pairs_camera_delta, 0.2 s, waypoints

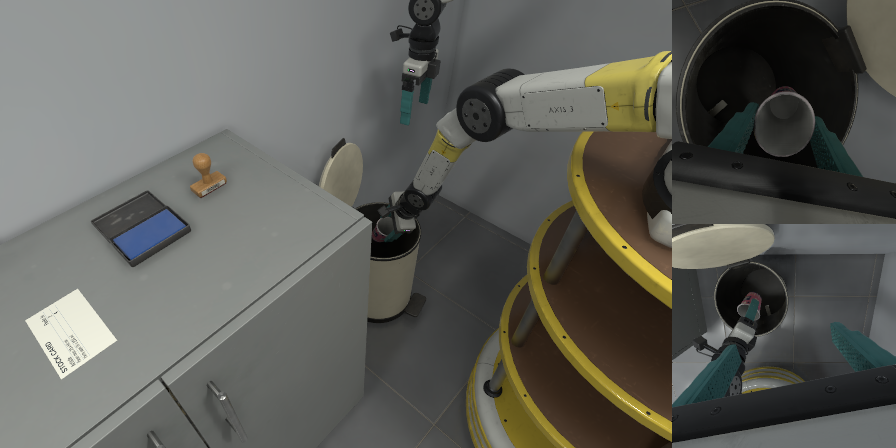R 208 -303 1146, 2 70 71, 52 -62 60, 110. L 157 11 1325, -24 36 90, -12 -93 34, 62. Camera 1328, -2 -70 -71

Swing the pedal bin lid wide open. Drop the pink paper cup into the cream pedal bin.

R: position x=+0 y=+1 z=+0 rotation rx=-0.1 ry=+0.1 rz=+0.0 | L: position x=+6 y=+8 z=+11 rotation rx=+0.8 ry=-0.5 rz=+0.5 grip=+40
